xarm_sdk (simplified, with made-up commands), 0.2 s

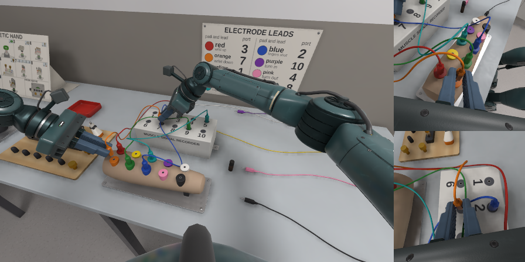R 590 116 119, 7 68 -73, 99 -11 0, 13. L 420 237 142, 4 -77 -64, -100 -7 2, 13. Base. Head 0 42. Camera 113 0 482, 74 0 -67, 0 -100 0
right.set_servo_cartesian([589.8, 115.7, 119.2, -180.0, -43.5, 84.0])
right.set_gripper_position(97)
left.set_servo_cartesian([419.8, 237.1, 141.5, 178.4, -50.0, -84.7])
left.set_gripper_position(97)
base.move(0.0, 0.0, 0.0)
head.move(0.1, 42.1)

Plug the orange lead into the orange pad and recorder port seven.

right.set_servo_cartesian([589.8, 116.7, 117.2, -180.0, -43.5, 84.0])
right.set_gripper_position(0)
left.set_servo_cartesian([419.7, 237.1, 135.6, 178.4, -50.0, -84.7])
left.set_gripper_position(0)
base.move(0.0, -0.1, 0.0)
